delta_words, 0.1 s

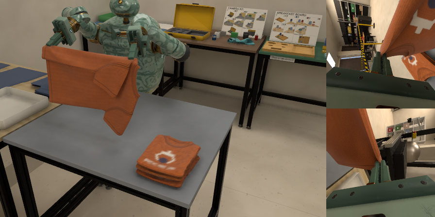R -444 316 1156, -40 40 -82, -17 -92 -37, 3. L -101 310 990, -9 37 -92, 16 92 35, 4. Base. Camera 686, 1 45 89, 100 -3 0

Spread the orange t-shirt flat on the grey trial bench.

R left 2 down 1 near 5 tipnear 1 ccw 1 close 1 L near 2 tipnear 1 ccw 1 close 3 B500500500
